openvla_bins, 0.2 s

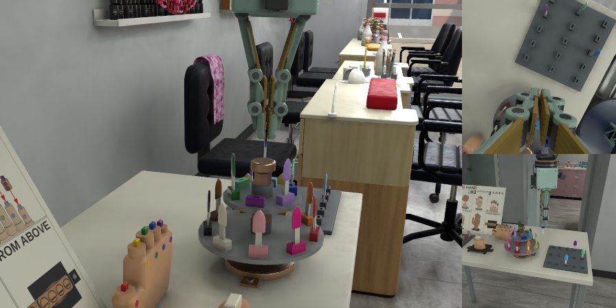R 54 -48 826, -3 95 30, 100 3 3, 2. Camera 1215, 2 -96 -28

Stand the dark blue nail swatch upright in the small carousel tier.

139 123 90 129 108 122 0
